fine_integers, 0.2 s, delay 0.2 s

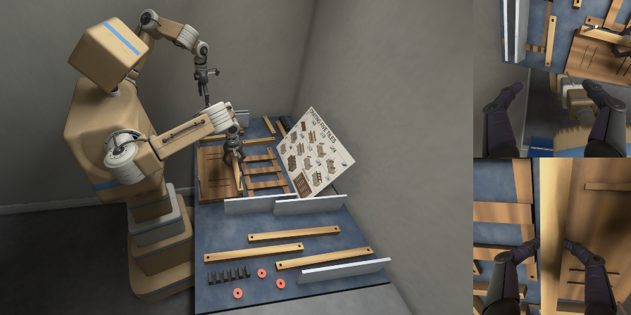R 444 -66 50, 8 -2 -100, -97 24 -8, 29, tips 0 -25 146, 0 21 145. L 384 204 291, 0 0 -100, 0 -100 0, 100, tips 0 59 146, 0 -58 147. Base. Camera 131 -798 821, 30 67 -68, 92 -39 2
44414,-6625,4965,-19060,24336,-923,2907,0,-2479,14597,0,2087,14514,38435,20420,29126,31403,5,-34,9959,0,5867,14599,0,-5752,14658,0,0,0

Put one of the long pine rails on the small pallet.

44205,-6609,6715,-19081,24332,-929,4852,0,-2579,14597,0,3910,14929,38456,20424,29126,31396,6,-33,9972,0,5884,14595,0,-5787,14653,6,17,1
